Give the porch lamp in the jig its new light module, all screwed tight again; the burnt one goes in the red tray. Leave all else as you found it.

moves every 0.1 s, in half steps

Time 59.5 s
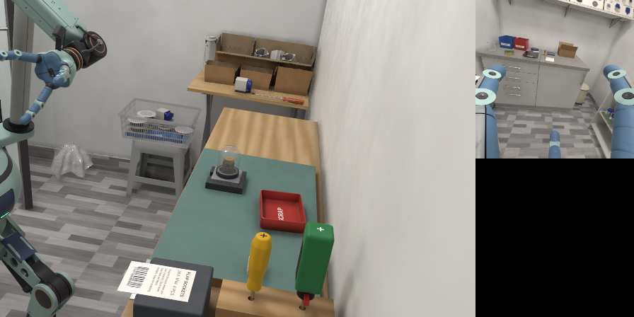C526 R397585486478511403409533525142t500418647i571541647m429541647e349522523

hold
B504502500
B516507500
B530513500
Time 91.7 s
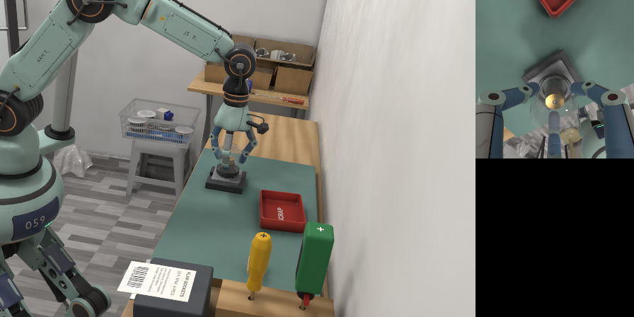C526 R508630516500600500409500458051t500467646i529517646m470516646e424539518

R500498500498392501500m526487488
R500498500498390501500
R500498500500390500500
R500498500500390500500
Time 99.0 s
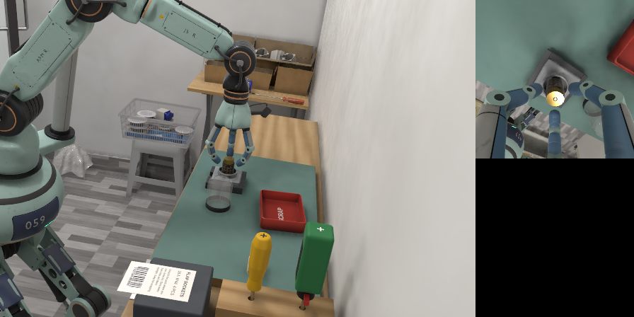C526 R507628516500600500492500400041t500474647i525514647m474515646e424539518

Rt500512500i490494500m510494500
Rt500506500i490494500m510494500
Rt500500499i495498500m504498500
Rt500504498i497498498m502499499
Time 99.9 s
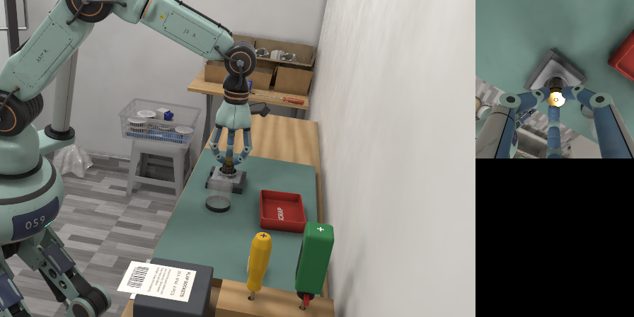C526 R508628516500600500507500400020t500484647i516510646m483508646e424539518

R499500498498402501500t500512495i486491493m514494493
R499500498500392500500t500513494i485490492m517494492
R502498499500390500500i484489491m517494491
R502500499500390500500
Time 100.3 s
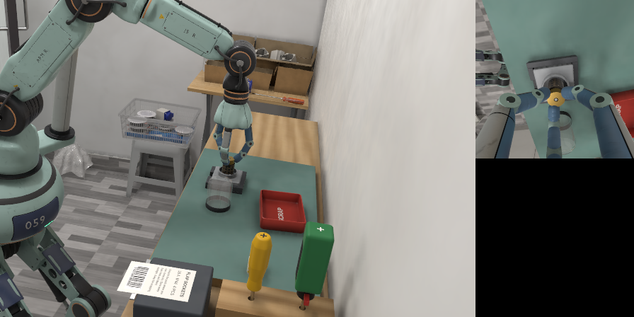C526 R507628516500600500577500436020t500484647i516510646m483508646e424539518

R502500499500390500500
R501500502497390500500
R501500502497390500500
R501500502500390500500
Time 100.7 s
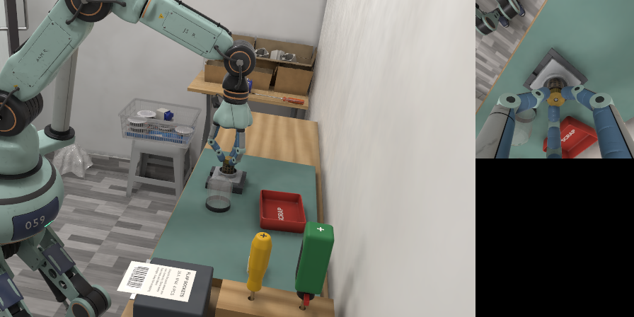C526 R507628516500600500599500513020t500484647i516510646m483508646e424539518

R503500500500390500500
R501500502498390501500
R501500502498390501500
R501500502500390500500i485488491m518494492
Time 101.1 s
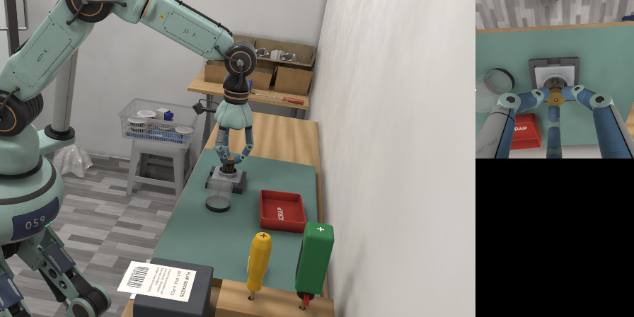C526 R508628515500600500557500582020t500484647i516510646m483508646e424539518

R501500502500392500500
R500500503498392501500
R500500503498390501500
R498500501500388500500
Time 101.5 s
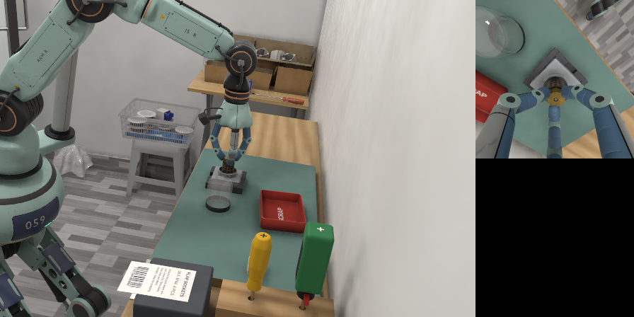C526 R508628516500600500479500598020t500484647i517509646m484509646e424539518

R498500501500388500500
R498500501500390500500
R498500501498390501500
R498500501498390501500
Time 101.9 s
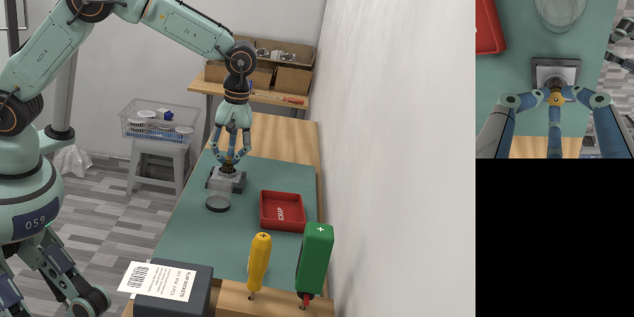C526 R508628516500600500413500550020t500484647i517509646m484509646e424539518

R498500501500414500500
R497500500500458500500
hold
hold
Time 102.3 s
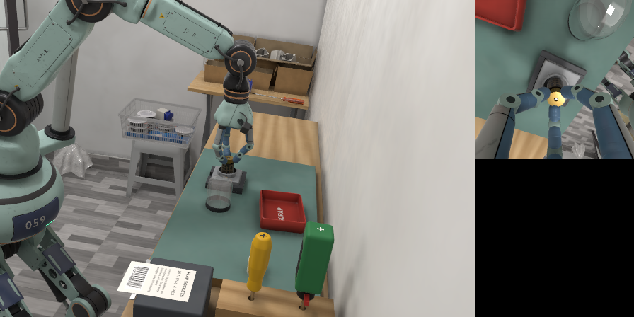C526 R508628516500600500403500523020t500484647i517509646m484509646e424539518

Rt500510496i487492494m513495494
Rt500503499i496497498m505498498
R499502498500506500500t500499500i501500500m499501500
R499502498500516500500t500497500i503501500m497502500
R500500500500552500500t500496499i504503500m496503500
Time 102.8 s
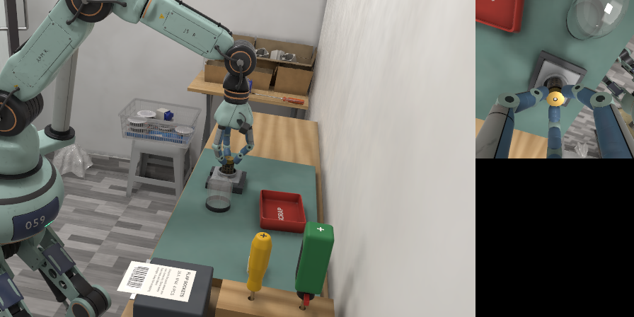C526 R508628516500600500404500528024t500481647i519509647m482510647e424539518

R500500500500590500500t500492499i506505500m494504500
R500500500502608499500i503503500m496502500
R500500500502612499500t500496500m498501500
R500500500500612500500
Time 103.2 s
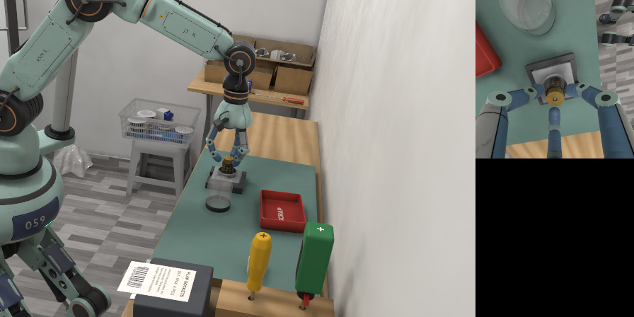C526 R508628516500600500449500586037t500473647i523513647m477513647e424539518

R500500500500610500500
R500500500502608499500t500501500
R500500500502610499500
R500500500503610500500
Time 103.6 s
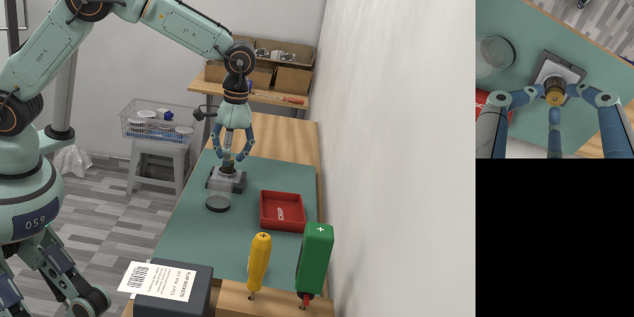C526 R508628516500600500528500596036t500474647i523513647m477513647e423539518

R500500500503610500500
R500500500500610500500
R500500500500610500500
R500500500502610499500
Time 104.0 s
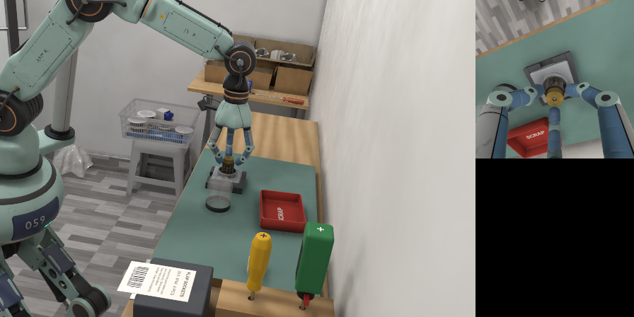C526 R508628516500600500590500543036t500474647i523513647m477513647e424539518

R500500500502610499500
R500500500500610500500
R500500500500608500500
R500500500502608499500
